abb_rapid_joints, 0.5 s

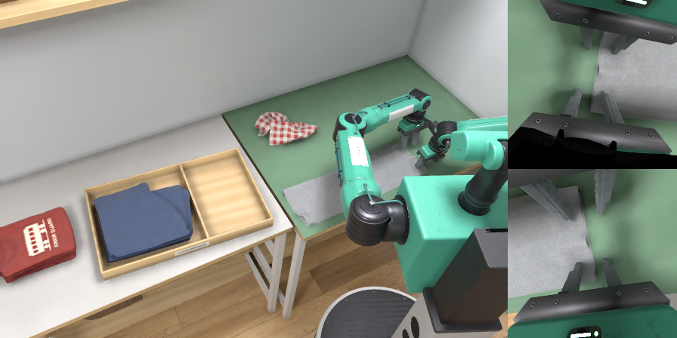R joints 96 37 -117 111 -103 60 -126, 551 -140 795, 16 8 -98, 41 -91 0, 40. L joints 83 -2 -94 57 96 -84 -98, 641 -103 811, -16 -7 -98, -41 91 0, 41. Torso joints 560. Base. Camera -616 614 2166, 64 -5 -76, -4 -100 3
T_ROB_R: MoveAbsJ [96.4,36.9,-116.6,111.2,-102.6,60.5,-126.4], vmax, fine, tool0;
T_ROB_R: g_MoveTo 40.0;
T_ROB_L: MoveAbsJ [82.6,-1.7,-94.0,57.1,95.9,-84.0,-98.0], vmax, fine, tool0;
T_ROB_L: g_MoveTo 41.0;
Set_torso [559.7];
Set_base [0.0,0.0,0.0];

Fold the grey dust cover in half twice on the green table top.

T_ROB_R: MoveAbsJ [96.4,36.8,-116.7,111.2,-102.9,60.4,-126.2], vmax, fine, tool0;
T_ROB_R: g_MoveTo 39.9;
T_ROB_L: MoveAbsJ [81.4,-1.7,-94.4,57.5,95.0,-83.0,-97.6], vmax, fine, tool0;
Set_base [0.1,0.0,0.0];
